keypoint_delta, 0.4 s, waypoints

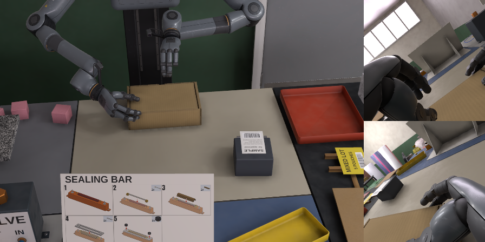R -191 1177 1596, 93 34 11, 9 7 -99, 65, tips 22 7 124, 27 88 125, 6 89 124, -13 40 65. L -80 1101 1701, -1 83 -55, -1 55 83, 26, tips 17 -26 124, 25 -68 125, 6 -68 125, -13 -40 67. Base. Camera 1256, -1 61 79, 100 2 0

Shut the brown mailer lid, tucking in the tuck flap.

R501503501498500504500500496t495498500i500500500m500499500r500500500 L577488431502505512500503502t500500500i500500500m500500500r500500500 B500500500
